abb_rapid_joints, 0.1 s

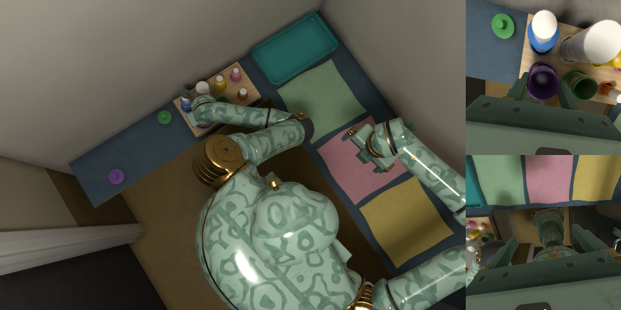R joints 119 12 -100 106 -95 95 -119, 348 5 412, 0 0 -100, 0 -100 0, 110. L joints 60 -17 122 130 123 90 106, 142 456 92, 3 20 -98, 98 -18 -1, 56. Torso joints 447. Base. Camera -31 123 1472, 11 11 -99, 73 -68 1
T_ROB_R: MoveAbsJ [119.3,12.3,-100.2,106.4,-94.6,94.9,-119.1], vmax, fine, tool0;
T_ROB_R: g_MoveTo 110.0;
T_ROB_L: MoveAbsJ [59.8,-17.4,122.0,130.4,123.0,89.9,106.0], vmax, fine, tool0;
T_ROB_L: g_MoveTo 55.8;
Set_torso [447.3];
Set_base [0.0,0.0,0.0];

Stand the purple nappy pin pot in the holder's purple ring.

T_ROB_L: MoveAbsJ [59.6,-17.5,122.1,130.0,123.4,89.4,106.4], vmax, fine, tool0;
T_ROB_L: g_MoveTo 45.8;
